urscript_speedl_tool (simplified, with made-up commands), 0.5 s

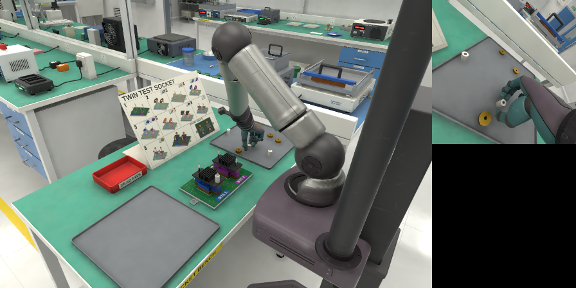R 150 653 1043, 0 100 0, 62 0 79, 30, tips 15 25 124, 23 70 125, 6 69 125, -10 40 66, -21 39 60. Base. Camera 680, 1 53 85, 100 -1 0

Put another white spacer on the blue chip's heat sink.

speedl(in_tool([0.000, 0.000, 0.000, 0.00, 0.00, 0.00]), a=5)
rq_move(223)
set_thumb([0.001, 0.024, -0.002])
set_index([0.000, -0.019, 0.000])
set_middle([0.001, -0.020, 0.000])
set_ring([0.000, 0.000, 0.000])
set_little([0.000, 0.000, 0.000])
set_base([0.000, 0.000, 0.000])
